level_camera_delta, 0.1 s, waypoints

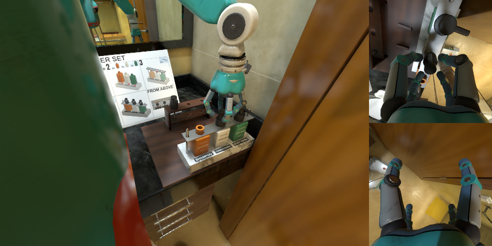R 368 -218 -372, 49 83 27, 47 1 -88, 126, tips 0 -73 123, 72 0 123, 0 72 123, -72 0 123. L 112 236 348, 2 100 1, 100 -2 -2, 43, tips 0 29 123, 28 0 123, 0 -28 123, -28 0 123. Base. Head 58 38. Camera 408, 0 62 79, 100 0 0

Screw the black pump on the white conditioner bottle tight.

R500500500 L500486500499491501501t500500500i500500500m500500500r500500500 B500500500
